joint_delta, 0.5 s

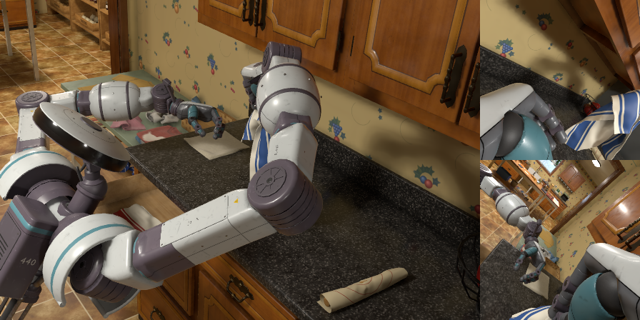R joints -6 137 76 97 138 -53 -29, 673 -23 1334, 28 19 -94, 18 95 24, 0, tips 18 45 153, 30 54 152, 6 64 156. L joints -42 106 83 105 162 -45 11, 683 222 1138, -34 -90 -26, -94 35 1, 24, tips 21 -36 153, 30 -81 154, 6 -80 154. Torso joints 300. Base. Camera -306 -1171 1957, 55 68 -47, 79 -60 6

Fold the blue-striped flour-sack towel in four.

Rt504517495i500496498m501492496 L500500500500500500500501t500500500i499500500m500500500 B500500500
